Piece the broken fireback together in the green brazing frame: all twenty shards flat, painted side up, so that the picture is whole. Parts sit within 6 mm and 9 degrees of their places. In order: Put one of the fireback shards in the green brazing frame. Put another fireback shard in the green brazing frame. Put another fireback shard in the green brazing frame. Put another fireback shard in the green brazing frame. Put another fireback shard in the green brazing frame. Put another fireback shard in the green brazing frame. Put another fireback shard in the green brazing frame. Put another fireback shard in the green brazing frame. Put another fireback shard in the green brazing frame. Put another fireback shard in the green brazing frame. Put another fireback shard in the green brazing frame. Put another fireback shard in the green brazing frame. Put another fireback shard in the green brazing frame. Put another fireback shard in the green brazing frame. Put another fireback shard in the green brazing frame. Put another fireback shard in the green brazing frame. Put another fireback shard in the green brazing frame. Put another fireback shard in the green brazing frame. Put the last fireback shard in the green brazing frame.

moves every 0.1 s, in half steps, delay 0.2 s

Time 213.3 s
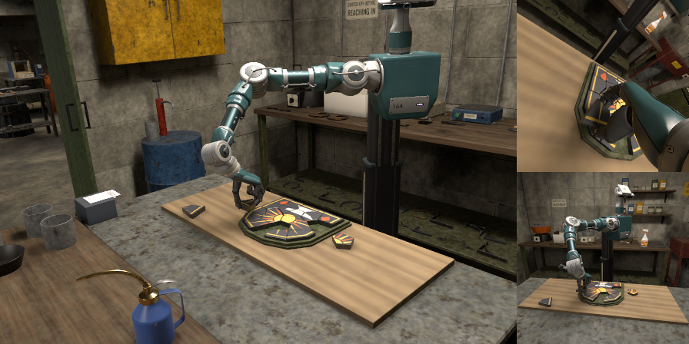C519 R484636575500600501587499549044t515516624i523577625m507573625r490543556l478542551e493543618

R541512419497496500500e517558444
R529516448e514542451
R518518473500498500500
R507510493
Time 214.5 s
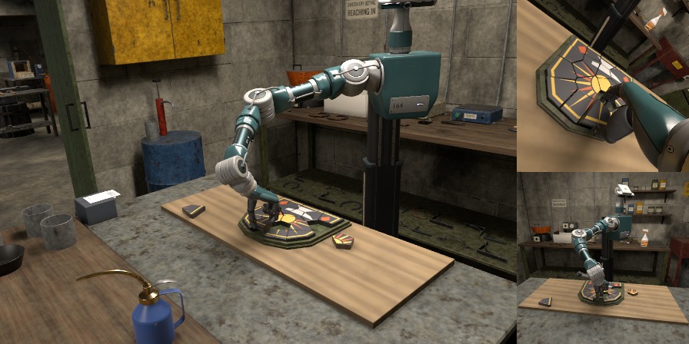C519 R495641551500600501584500554044t515516624i523577625m507573625r490543556l478542551e497561604

R501508502
R502508503
R502506503
R502506503
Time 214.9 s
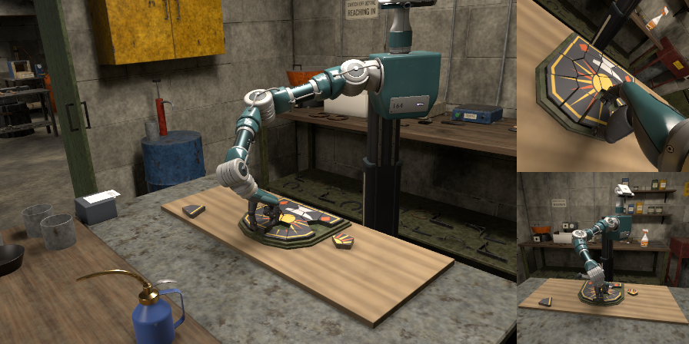C519 R495643551500600500584500554044t515516624i523577625m507573625r490543556l478542551e497562603

R502506503
hold
R502498503
hold
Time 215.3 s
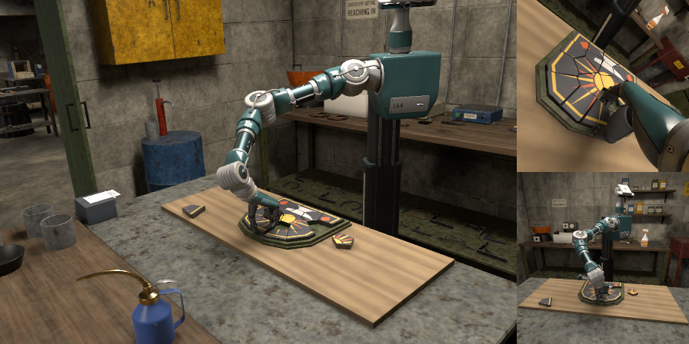C519 R495645550500600500584500554044t515516624i523577625m507573625r490543556l478542551e498563603

hold
R502498503t502520496i500490498m499490497
Rt500501500i500499500m500499500
R502496503t500499500i500501500m500501500
R501496502t500499500i500502500m500502500
Rt500499500i500502500m500502500
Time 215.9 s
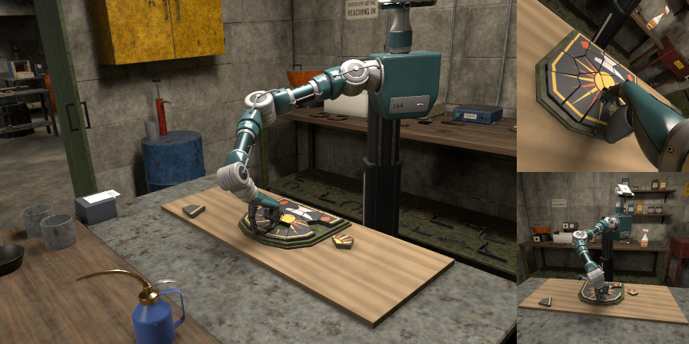C519 R495646551500600500584500554046t515515624i524578625m507573625r490543556l478542551e498563603

Rt500498500i500503500m500503500
Rt500495500i500507500m500507500r500499504l500499503
Rt500497500i500506500
Ri500502500r500498507l501498506
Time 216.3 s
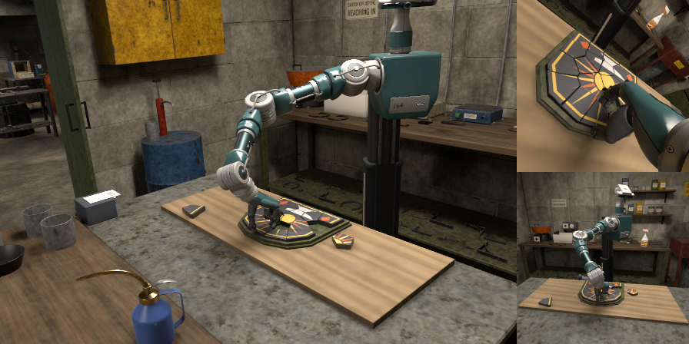C519 R495646551500600500584500554051t515513624i524581625m507576625r490543556l478542551e498563603

Rt501501500i500498500l500499503
R502496503i500497500r500501503l501498503
R502490503r500500502l501499503
R494474509500496500500t500501500r500500502
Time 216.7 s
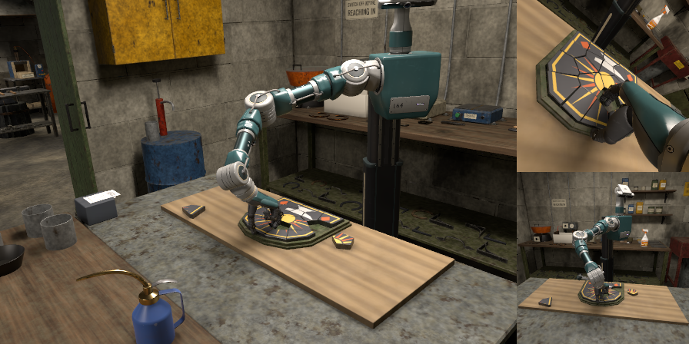C519 R495646551500600500584500554059t515510624i524585625m507582625r490541562l478540556e498563603

R478454521498490501500i500499500
R456450538498474501500r500499501l500500501
R437464557500456500500r500499501
R426484565500442500500
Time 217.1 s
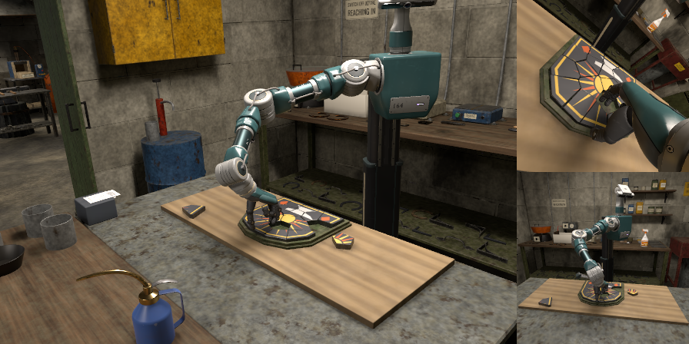C519 R493641552499600500583500556057t515511624i524583625m507582625r490541565l479539559e497560604

R421494566500436500500
R423498567501434502500
R423498567501434502500
R423498567501434502500
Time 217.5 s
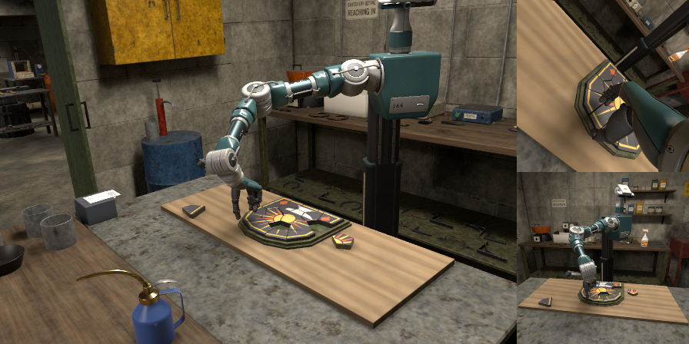C519 R479637563500600499558501582056t515511624i524583625m507582625r490540566l479539559e495555609

R423498567501434502500
R423498567501436502500
R421498566500436500500
R421498566500436500500
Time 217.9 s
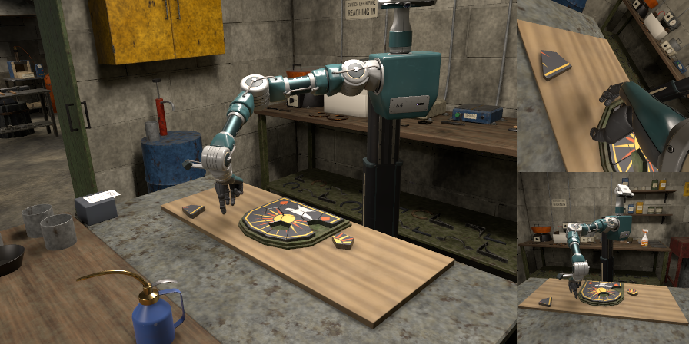C519 R465637575500600500521500598056t515511624i524583625m507582625r490540566l479539559e494549614

R423498567501434502500
R424500566500436503500
R426504562501436502500
R433510555500442500500
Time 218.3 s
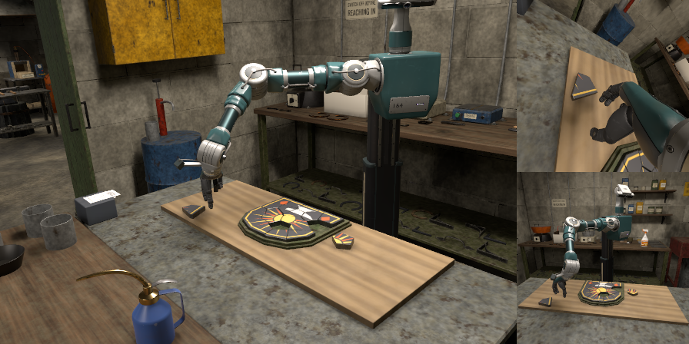C519 R447637589501600500472500596056t515511624i524583625m507582625r490540566l479539559e493541620

R446518545500452500500
R463522531500464503500
R483522517500476503500
R495516506500488500500
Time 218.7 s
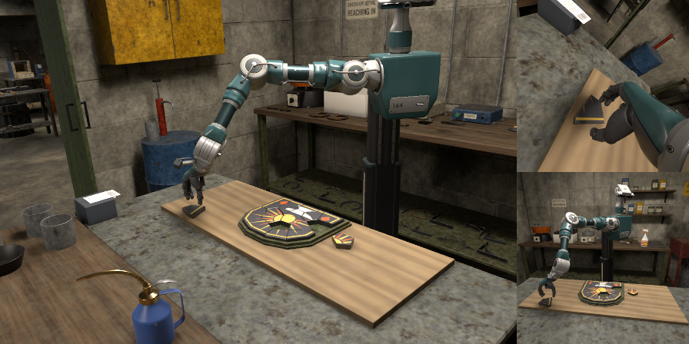C519 R434639600502600500440501580056t515511624i524583625m507582625r490540566l479539559e494534623

R501506502500496500500
R503500500
hold
hold
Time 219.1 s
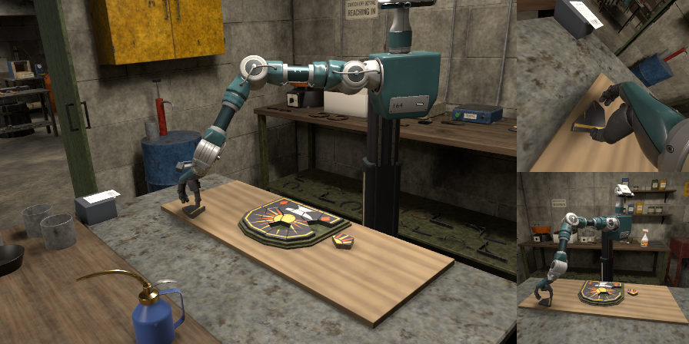C519 R430643603502600500428501570056t515511624i524583625m507582625r490540566l479539559e494535623

Rt500497500i500503500m499503500
Rt500492500i500508500m499509500
Rt500486500i500513500m500514500
Ri500511500
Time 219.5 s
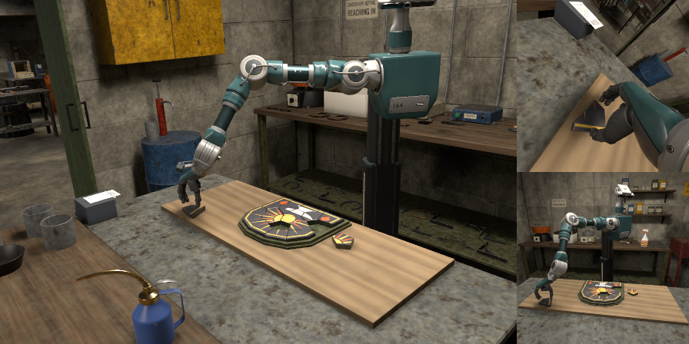C519 R430643603501600500428501570059t515510624i524584625m506584625r490540566l479539559e494535623

hold
hold
hold
hold
hold
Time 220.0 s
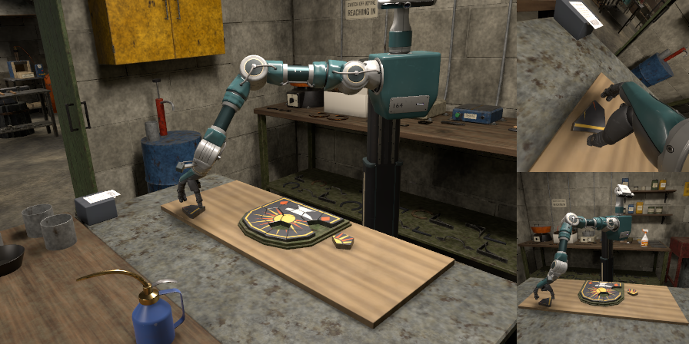C519 R430643603501600500428501570085t515497624i524596625m507596625r490540566l479539559e494535623

hold
R503500500
hold
hold
R503498500
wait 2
R503506500500502500500
R504514499500504500500
R506522501500504503500
R506524501500504503500
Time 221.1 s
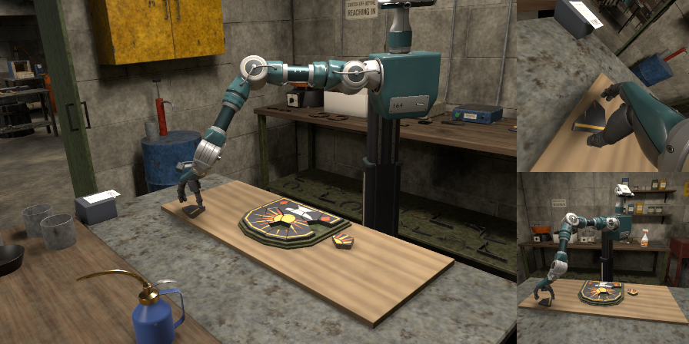C519 R430643603501600500429501570085t515497624i524596625m507596625r490540566l479539559e494535623

R504522502
R503516500
hold
hold
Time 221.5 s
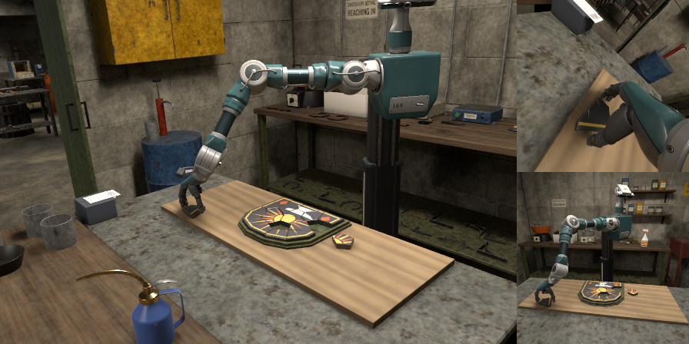C519 R431648603500600500431500572085t515497624i524596625m507596625r490540566l479539559e493539621

hold
hold
Rt500503500i500497500m500497500
Rt500508500i500492500m500492500
Rt500512500i500488500m500488500
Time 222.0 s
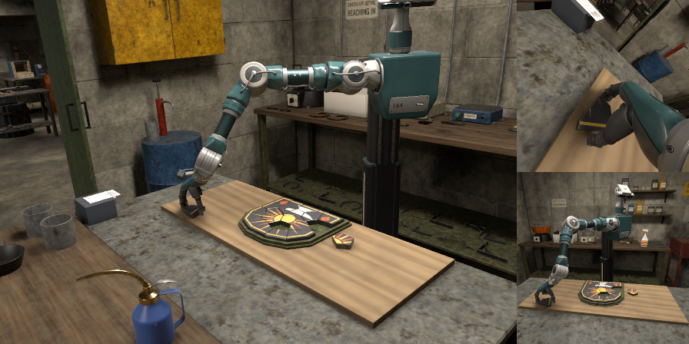C519 R431649603500600500431500572085t515497624i524596625m507596625r490540566l479539559e493540621

Rt500512500i500488500m500488500
Rt500511500i500501500m500488500
Rt500501500i500499500m500500499
Rt501515500i499492500m500495499r500500499l500501499
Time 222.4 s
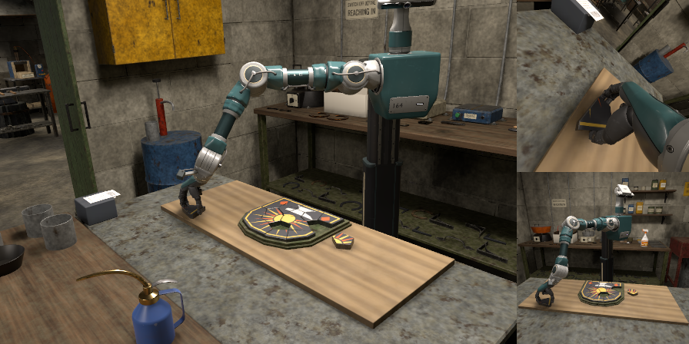C519 R431649603500600500431500572066t515506624i524589625m507585626r490540566l479539559e493540621

Rt502529497i499484500m499487497r500500497l501500498
Rt503539493i498479499m499481496l501500497
Rr500500497l501500497
Rt503538492i499478498m500481496r500500497
Rr500500497l500500498
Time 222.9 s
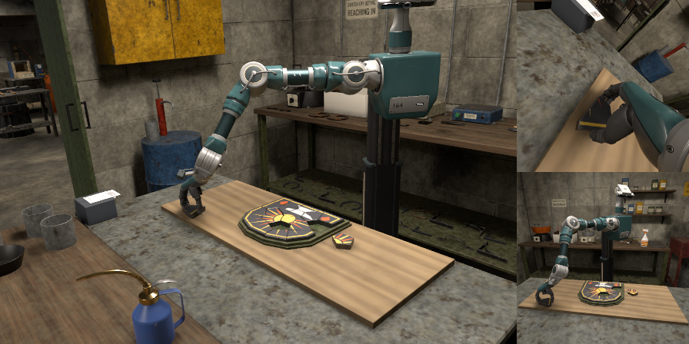C519 R431649603500600500431500572063t515508625i523588626m506585625r490540563l479539557e493540621

Rr500500497l500500498
Rr500500497l500501498
R502496499
R502490499r500501498l500501498
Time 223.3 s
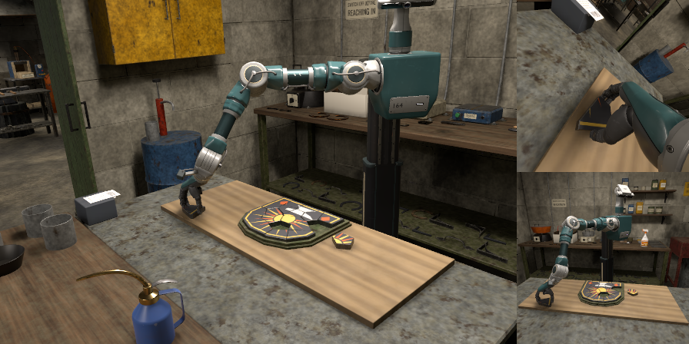C519 R431649603500600500431500572063t514508625i524588625m507585625r490540560l479539554e493540621

R504472499
R510448497500500500500
R534436488500502500500t504538492i498479498r499501499l500501499e503462525
R566440472500504500500
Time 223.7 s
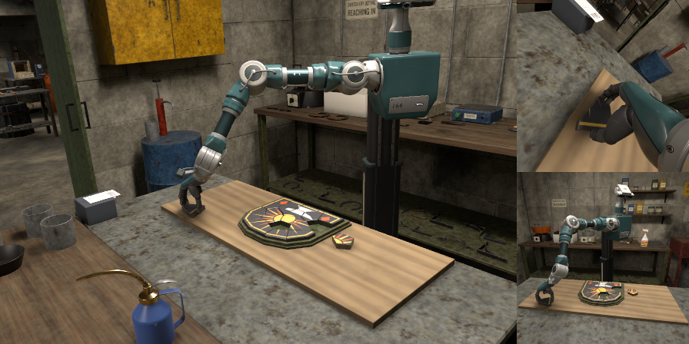C519 R431646602500600500431500572063t514508625i524588625m507585625r491541558l479540552e493539621

R595458457500508500500
R606478452500510500500r500501499
R609492450499512498500
R609498450499512498500
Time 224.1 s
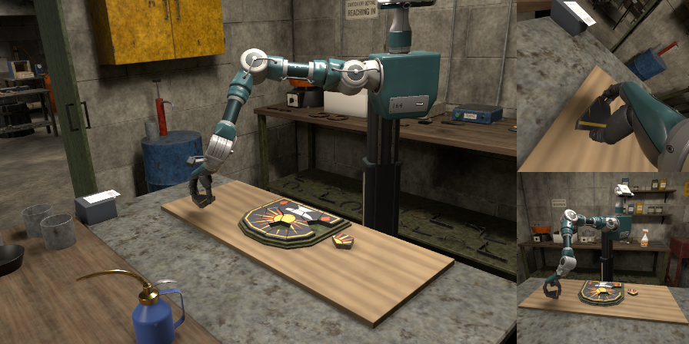C519 R444637596500600500433500574063t515508625i524588625m507584625r490541557l478541551e495530626

R609498450500512500500
R610498451500512500500
R610498451499512498500
R607498451499510498500
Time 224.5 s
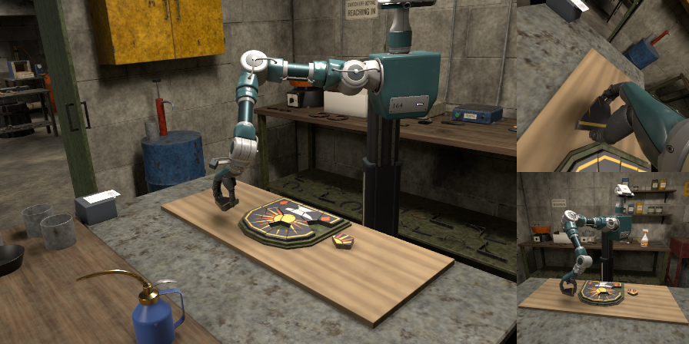C519 R466636586499600501440499580063t515508625i524588625m507584625r490542556l478541551e494532625

R609498450499510498500
R610498451500512500500
R610498451500512500500
R608498452500512497500
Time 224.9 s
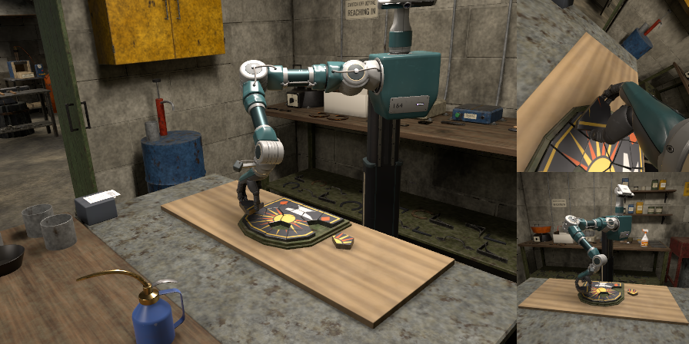C519 R487636576499600500445500584063t516508625i524588625m507584625r490542556l478541551e493539620

R608496452500512497500
R610496454500512500500
R610498451500512500500
R610500454500512500500e528568436
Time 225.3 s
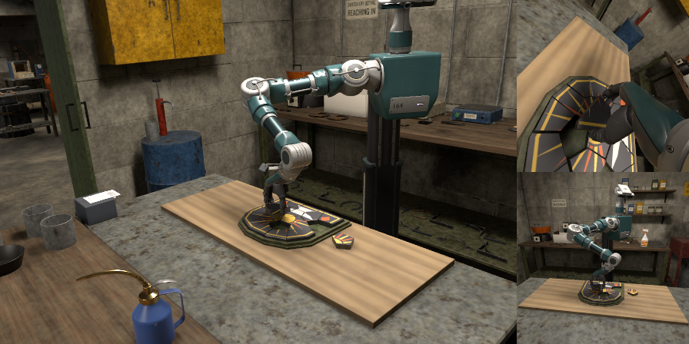C519 R505637567500600501452499588063t516508625i524588625m507584625r490542556l478541551e494553612

R604502456499510498500e532560435
R593506461499508498500e534546437
R572512471500508500500e527532449
R545514480e518512463
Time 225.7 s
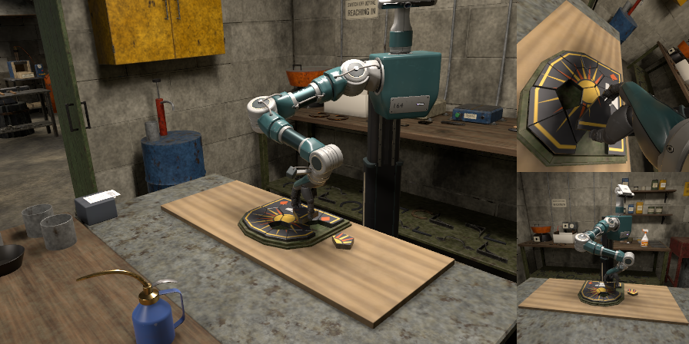C519 R529637556499600501459499591063t516508625i524588625m507584625r490542556l478541551e500567599

R521512492
hold
R502498503t502538492r500501499
hold
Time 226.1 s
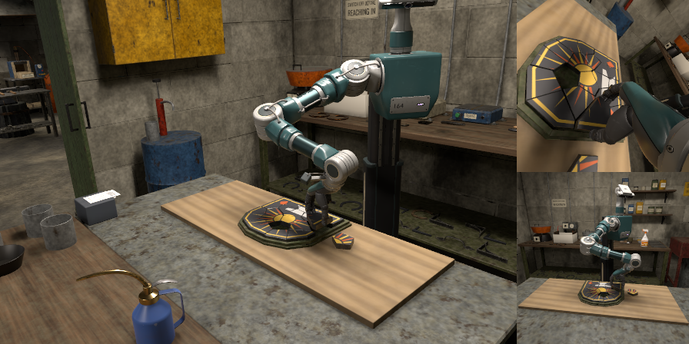C519 R537640552499600501462499592063t516508625i524588625m507584625r490542556l478541551e504571591

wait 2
R504498502499502498500
R504502502e497492500
R504504502e498490497
R501504502498500501500e499492496
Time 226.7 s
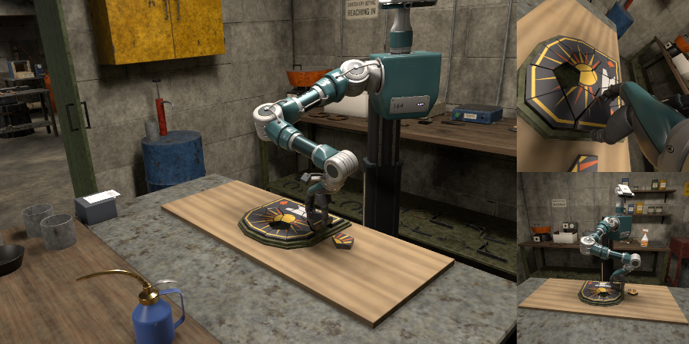C519 R537641552500600501462499593063t515508625i524588625m507584625r490543556l478541551e504571591

R501504502e500496497
R502504503
hold
hold
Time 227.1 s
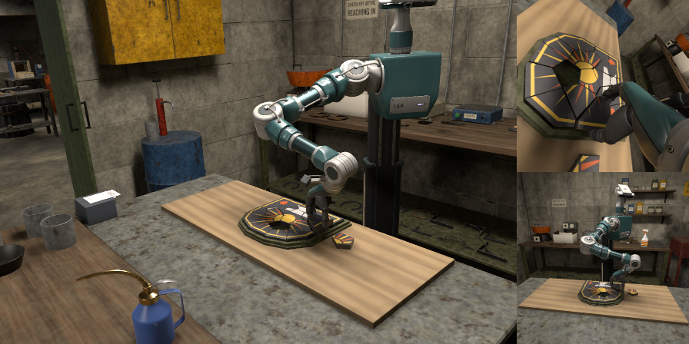C519 R537642552500600500463500593063t515508625i524588625m507584625r490543556l478541551e504570590

R501496502
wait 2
R501498502t500520498i500489500m500491499
Rt499500500i500499500m500499500
Rt500499500i500501500m500501500
